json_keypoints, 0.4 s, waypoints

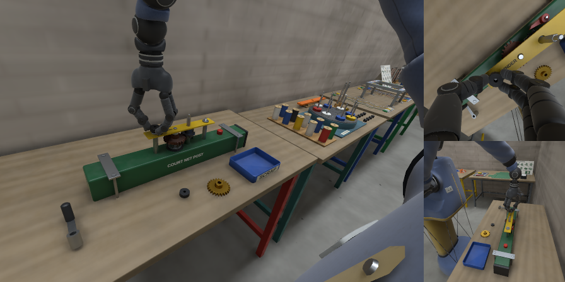R 678 -51 179, 0 0 -100, -68 -74 0, 19, tips 0 -21 175, 15 21 177, -15 19 177. Camera 152 163 472, 65 -56 -51, -60 -79 11
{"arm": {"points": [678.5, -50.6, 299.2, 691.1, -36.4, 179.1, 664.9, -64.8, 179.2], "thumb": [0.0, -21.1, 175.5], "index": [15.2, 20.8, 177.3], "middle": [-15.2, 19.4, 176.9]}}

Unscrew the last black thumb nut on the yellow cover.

{"arm": {"points": [676.6, -52.4, 300.0, 675.8, -40.5, 180.0, 677.7, -64.2, 180.0], "thumb": [0.0, 8.7, 160.6], "index": [15.2, -3.6, 167.4], "middle": [-15.2, -2.0, 168.1]}}
